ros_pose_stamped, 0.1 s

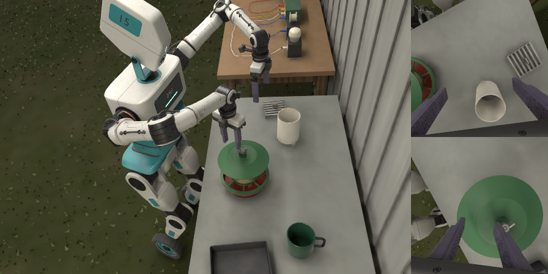R 405 -7 996, 0 0 -100, 97 -26 0, 56. L 437 279 1059, 0 0 -100, 0 100 0, 128. Base. Camera 854 -876 2049, -39 59 -71, 90 42 -14
right_pose: {position: {x: 0.4054, y: -0.0071, z: 0.9963}, orientation: {x: -0.794, y: -0.608, z: -0.003, w: 0.000}}
right_gripper: {position: 0.0565}
left_pose: {position: {x: 0.4365, y: 0.2792, z: 1.0586}, orientation: {x: 0.001, y: -1.000, z: 0.001, w: 0.000}}
left_gripper: {position: 0.1280}
base: {forward: 0.0000, left: 0.0000, turn_left: 0.000}

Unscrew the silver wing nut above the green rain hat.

right_pose: {position: {x: 0.4082, y: -0.0240, z: 0.9964}, orientation: {x: -0.830, y: -0.558, z: -0.001, w: 0.000}}
left_pose: {position: {x: 0.4364, y: 0.2789, z: 1.0587}, orientation: {x: 0.001, y: -1.000, z: 0.000, w: 0.000}}
base: {forward: 0.0000, left: -0.0001, turn_left: 0.000}
